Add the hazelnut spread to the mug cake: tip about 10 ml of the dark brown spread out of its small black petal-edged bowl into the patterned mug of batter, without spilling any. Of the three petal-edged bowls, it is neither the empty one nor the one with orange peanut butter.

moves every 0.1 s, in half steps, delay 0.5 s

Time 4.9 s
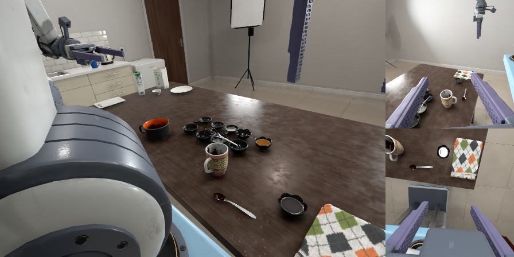C529 R540519302500600500569500428080e476441270 L438513402592518464464500407080e399451375

hold
L505504498
L514510492501502502500
L533522481504504505500
L555534471506506508500
L576548459508506512500
L592560450509508516500
L603566445512508517500
L605568442512508517500
L605568442512508517500
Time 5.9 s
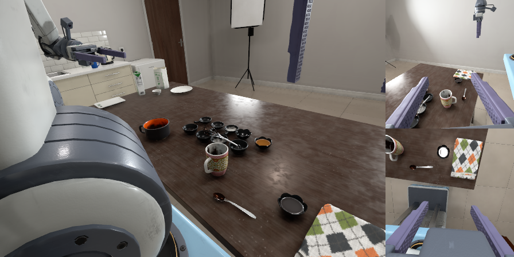C529 R540519302500600500569500428080e476441270 L441514400591519463463500407080e400451375

L605570442512510517500
L606570444513510518500
L606570444513510518500
L604570444513508518500
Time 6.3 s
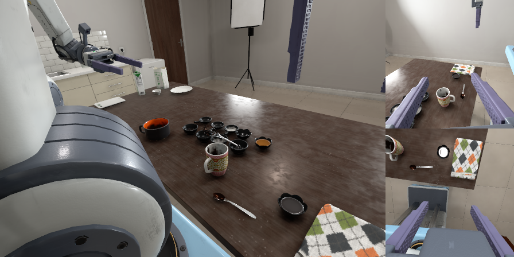C529 R540519302500600500569500428080e476441270 L455523393588527461459502409080e407449373

L604570443510508517500
L606570444512508517500
L606568444512508517500
L606568444512508517500
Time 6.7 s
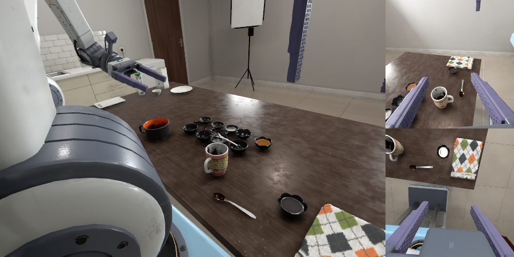C529 R540519302500600500569500428080e476441270 L473535384582538458453504412080e417449372

L606568444512508517500
L606570444512508517500
L607570445512508517500
L607568445512508517500
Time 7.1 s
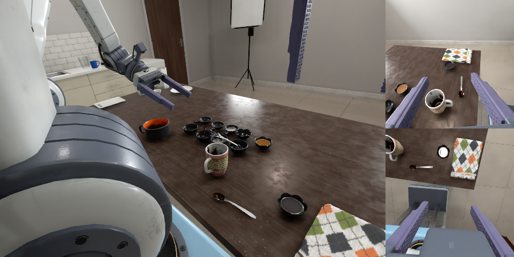C529 R540519302500600500569500428080e476441270 L491547374576549456448504415080e429450372

L607568445512508517500
L607570445512508517500
L605574446512510517500
L602582448512510517500
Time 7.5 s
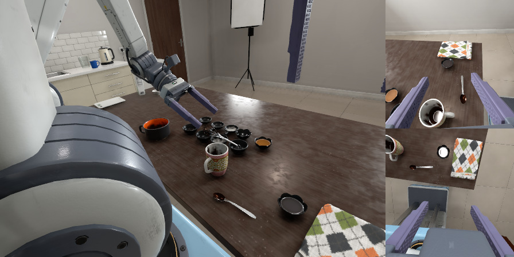C529 R540519302500600500569500428080e476441270 L508558365568559456443504418080e444454370

L594588451512510517500
L588598456512508517500
L583604461512508517500
L572606465511508515500
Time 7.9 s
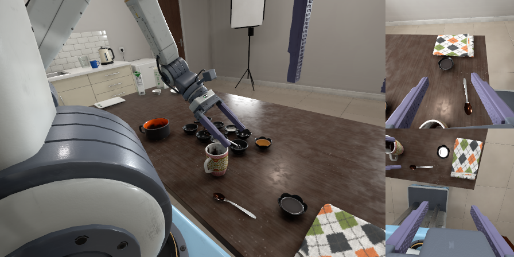C529 R540519302500600500569500428080e476441270 L526570356559568457438503421080e460461366

L561602470510508513500
L547584477509506511500
L533562485508504507500
L520536491
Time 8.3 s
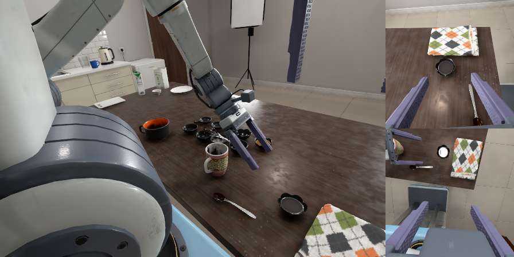C529 R540519302500600500569500428080e476441270 L542584348549577458433502426080e475473361

L509518496
hold
hold
hold
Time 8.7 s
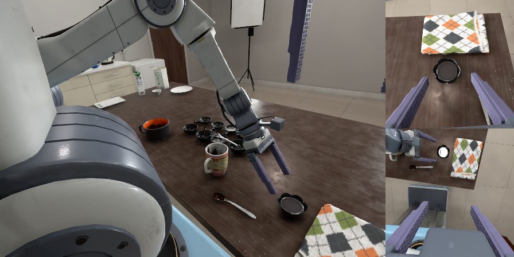C529 R540519302500600500569500428080e476441270 L552601342540583460430500429080e486489357

L502506499
L505514498
L512530492
L517542490
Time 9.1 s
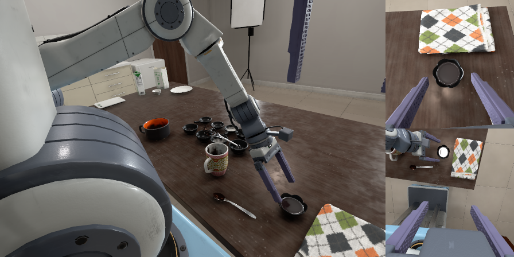C529 R540519302500600500569500428080e476441270 L555606341538584462429500430080e488493355

L520550487
L521550484
L519546483
L519540483500500500500
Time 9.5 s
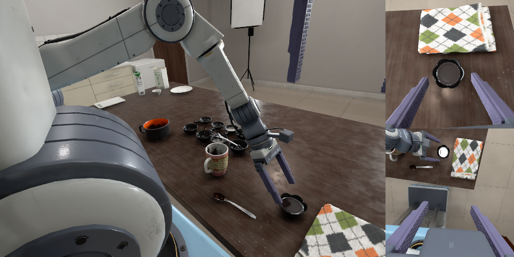C529 R540519302500600500569500428080e476441270 L555607341538584462429500430080e489494355

L515532485
L510524489
L506514493
hold
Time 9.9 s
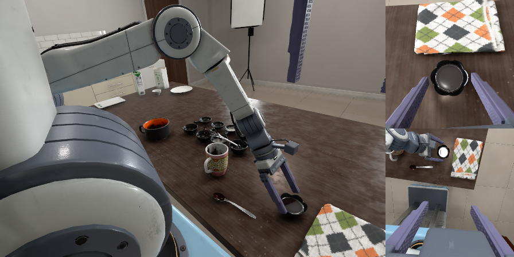C529 R540519302500600500569500428080e476441270 L559615339538584462429500430080e492502354

L502502499
L500500500500500500460
L500500500500500500460
L500500500500500500460
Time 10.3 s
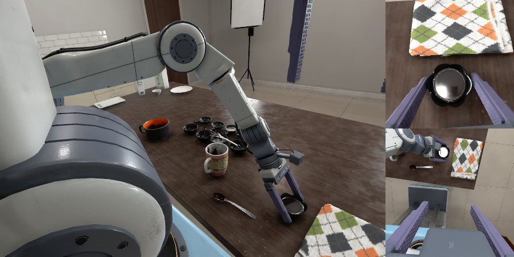C529 R540519302500600500569500428080e476441270 L561621336538584462429500430080e493508352

L500500500500500500490
L500500500500500500490
L500500500500500500490
hold
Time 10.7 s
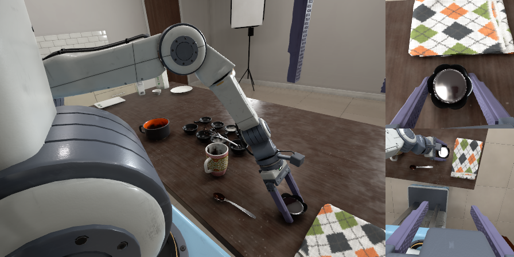C529 R540519302500600500569500428080e476441270 L561621336538584462429500430070e494509352

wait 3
L500488500
L500474500
L499446503
L495424504
L492400510500502500500
L485386515
L473382528
L460390542500504500500
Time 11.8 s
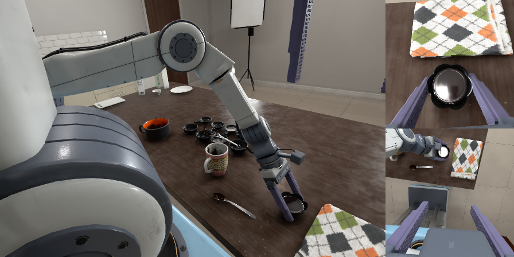C529 R540519302500600500569500428080e476441270 L561619336538584462429500430070e493508352

L439418560
L425446577499504503500
L414474587499504503500
L410490593
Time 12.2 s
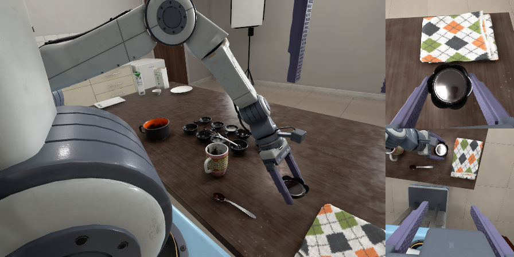C529 R540519302500600500569500428080e476441270 L560602338538584462429500430070e490495353

L408498594500504500500
L408500594500504500500
L406502595
L406502595
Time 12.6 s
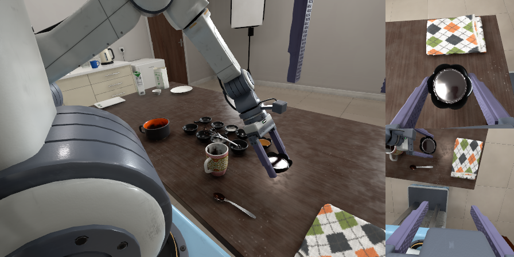C529 R540519302500600500569500428080e476441270 L550589348537584461427500431070e482481357

L407502596501504502500
L410502593504504505500
L415502589511504510500
L423502578521502517500
